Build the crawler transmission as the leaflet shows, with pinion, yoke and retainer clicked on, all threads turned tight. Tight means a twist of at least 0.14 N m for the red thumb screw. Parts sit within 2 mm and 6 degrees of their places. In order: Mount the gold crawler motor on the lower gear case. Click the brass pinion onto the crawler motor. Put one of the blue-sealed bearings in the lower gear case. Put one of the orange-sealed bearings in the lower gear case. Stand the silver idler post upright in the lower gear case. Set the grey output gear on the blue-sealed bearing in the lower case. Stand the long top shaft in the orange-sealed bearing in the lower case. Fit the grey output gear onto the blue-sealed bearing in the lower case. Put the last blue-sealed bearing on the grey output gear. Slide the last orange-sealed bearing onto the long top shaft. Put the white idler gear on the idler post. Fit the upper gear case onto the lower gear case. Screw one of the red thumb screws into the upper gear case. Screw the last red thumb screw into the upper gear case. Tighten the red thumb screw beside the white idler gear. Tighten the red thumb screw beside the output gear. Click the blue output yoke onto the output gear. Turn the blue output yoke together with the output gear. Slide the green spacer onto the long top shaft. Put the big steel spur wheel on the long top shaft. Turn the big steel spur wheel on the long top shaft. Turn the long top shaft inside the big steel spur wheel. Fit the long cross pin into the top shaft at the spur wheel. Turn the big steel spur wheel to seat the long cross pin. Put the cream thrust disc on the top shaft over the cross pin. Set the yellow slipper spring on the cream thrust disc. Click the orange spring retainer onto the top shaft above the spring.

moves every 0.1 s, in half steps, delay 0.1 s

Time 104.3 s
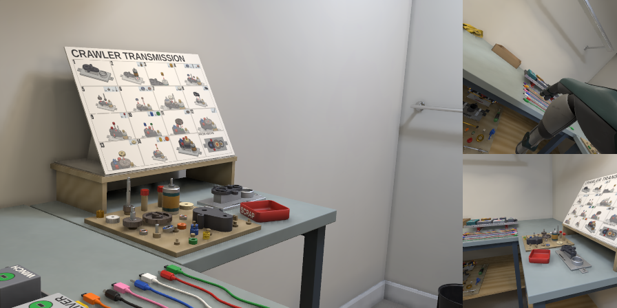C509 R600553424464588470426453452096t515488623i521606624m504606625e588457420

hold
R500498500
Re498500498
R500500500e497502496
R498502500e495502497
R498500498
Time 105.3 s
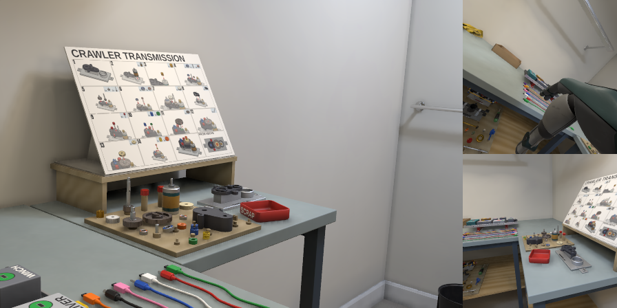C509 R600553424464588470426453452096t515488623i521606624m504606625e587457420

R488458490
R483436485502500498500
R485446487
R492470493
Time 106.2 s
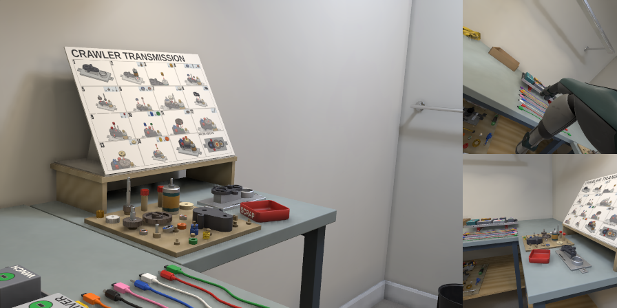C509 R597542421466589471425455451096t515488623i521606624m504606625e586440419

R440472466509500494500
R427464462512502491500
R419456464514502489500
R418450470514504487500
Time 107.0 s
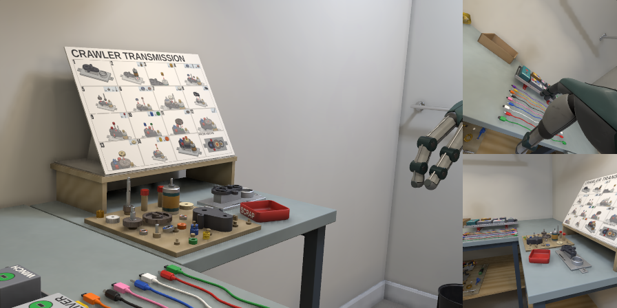C509 R568525412480597488417476449096t515488623i521606624m504606625e596390435

R437444560509522484500
R445450577507524486500
R451456588506526489500
R455460595504528491500
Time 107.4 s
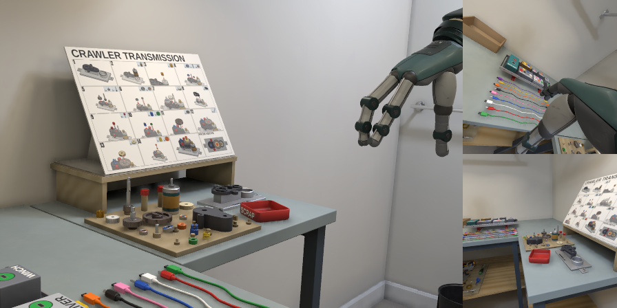C509 R556514425489599495408489463096t515488623i521606624m504606625e603377449

R456462601504528491500
R456462603504528491500
R459464599502526491500
R464468589503524493500
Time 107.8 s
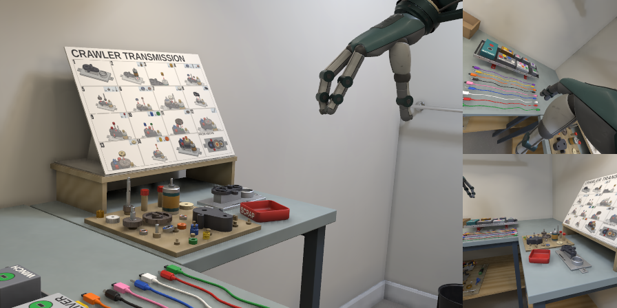C509 R548506444496600499402496481096t515488623i521606624m504606625e608371461

R473476573503518493500
R479482556503512495500
R489490533502506498500
hold
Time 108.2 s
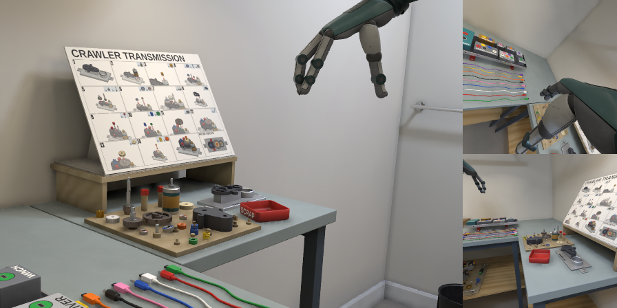C509 R543501457500600500400500493096t515488623i521606624m504606625e610369466

hold
hold
B501500499
B506500491
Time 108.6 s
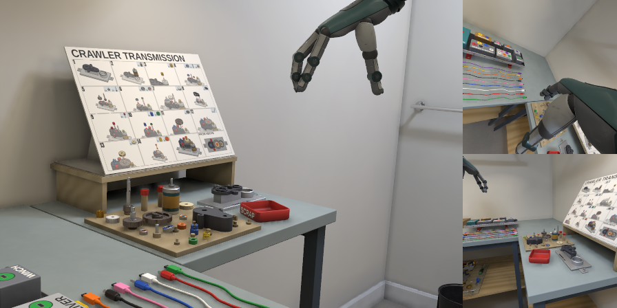C509 R543501458500600500400500493096t515488623i521606624m504606625e610369466

B515500476
B527499458
R493502504 B537498444
R493502504499502498500 B544497434
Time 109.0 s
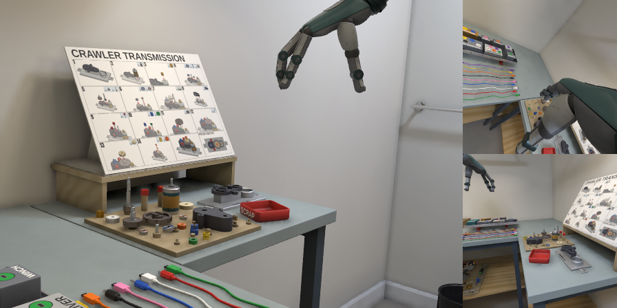C509 R533501472500600501400500504096t515488623i521606624m504606625e600369473

B547497430
R501500502 B547497430
B544497434
B538498441
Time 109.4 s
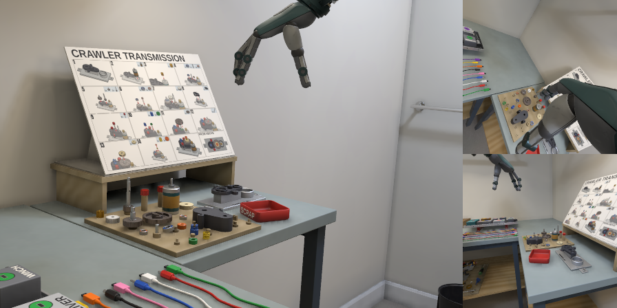C509 R517501502500600500403500524096t515488623i521606624m504606625e584369489

B530498455
R503498498 B519499472
R505498497501500502500
R504498495
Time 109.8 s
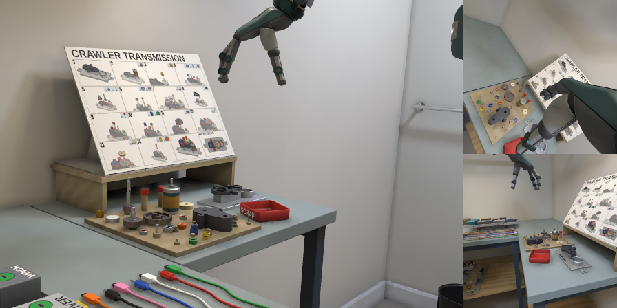C509 R511501517500600500406500533096t515488623i521606624m504606625e577369497

hold
hold
hold
R498500501500500500500 B500500500 E502501
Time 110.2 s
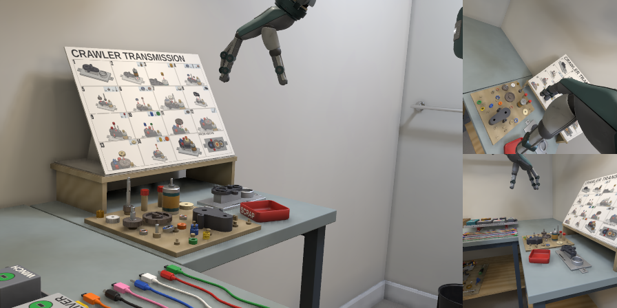C509 R512501516500600500405500533096t515488623i521606624m504606625e577369497

E512508
E525517
E529520
hold
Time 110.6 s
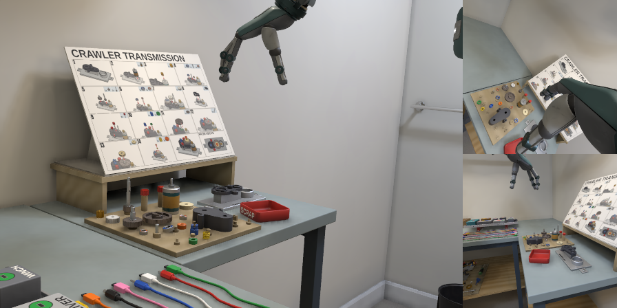C509 R512501515500600500405500533096t515488623i521606624m504606625e577369497

hold
hold
hold
hold
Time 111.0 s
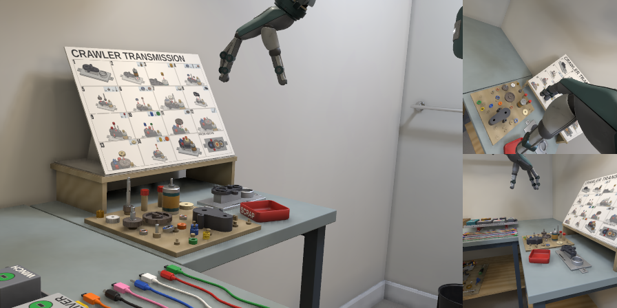C509 R512501515500600500405500533096t515488623i521606624m504606625e577369497

hold
hold
R500504500
R500514500e500514500
R500530500e502530499
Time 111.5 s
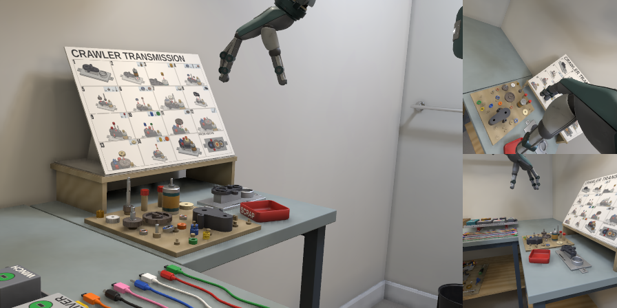C509 R512501515500600500405500533096t515488623i521606624m504606625e577370497

R500546500e498544501
R500554500e492550502
R500552500e494548501
R500548500e498546501
